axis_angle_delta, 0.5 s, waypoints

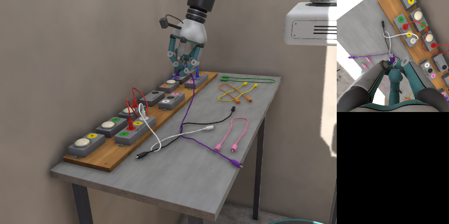R 452 227 222, 26 26 -93, 8 -96 -25, 21, tips 0 21 113, -6 5 130, 7 8 145, 15 -16 86, -13 -3 146. Base. Camera 78 1074 473, 41 -83 -38, -91 -42 -5

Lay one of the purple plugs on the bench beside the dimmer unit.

position: 3.1 -7.5 -0.2; rotation: 0.11 -0.01 -0.99 38.9; gripper: 1.9; thumb: 0.0 0.6 -0.9; index: -0.9 0.0 -0.9; middle: -1.1 -1.0 -0.9; ring: -0.3 0.0 0.7; little: 1.2 0.7 -0.8
